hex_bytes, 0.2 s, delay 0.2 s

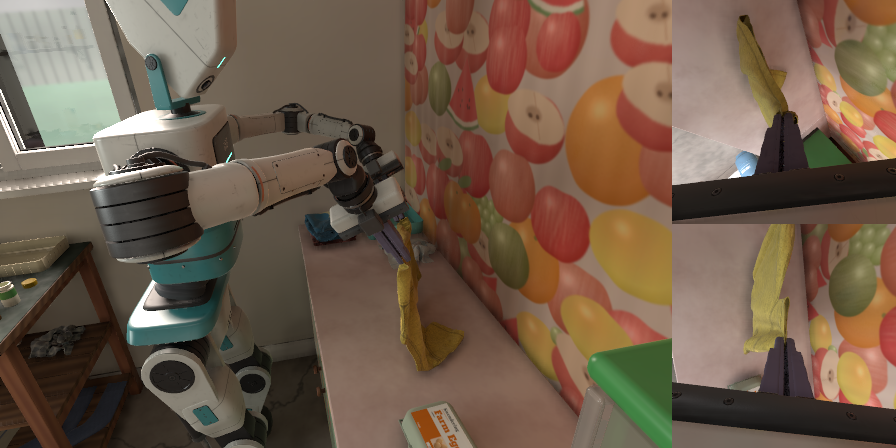R 100 388 664, 46 84 28, 89 -45 -10, 3. L 134 436 946, 31 71 -63, 88 -47 -10, 2. Base. Camera 701, -3 43 90, 100 8 0

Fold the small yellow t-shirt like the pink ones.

7E06A486387A7E7859FF08396BD84D81A7F4814FFF800800800
